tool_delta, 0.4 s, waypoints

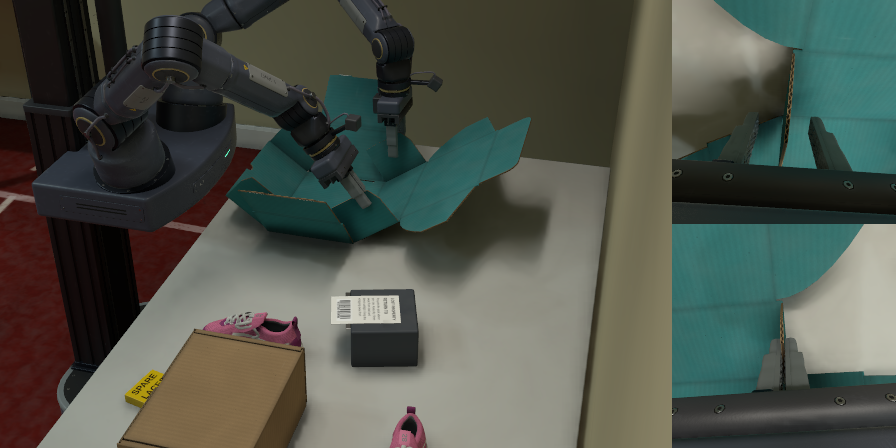R 38 943 1609, 58 80 -17, -29 0 -96, 2. L 113 955 1855, 5 100 -7, -32 -5 -95, 50. Base. Camera 1046, -1 53 85, 100 2 0

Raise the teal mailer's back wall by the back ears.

R472499478500539499498 L475504501505504497500 B500500500
